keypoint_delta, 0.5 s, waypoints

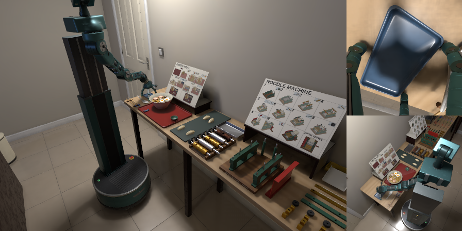R -279 816 1815, 0 100 0, -80 0 -60, 148, tips 0 -84 153, 73 42 153, -73 42 153. Base. Camera 836, -2 50 87, 100 5 0

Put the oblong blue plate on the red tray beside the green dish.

R500500500489500492511501509t500509500i492495500m508495500 B500500500
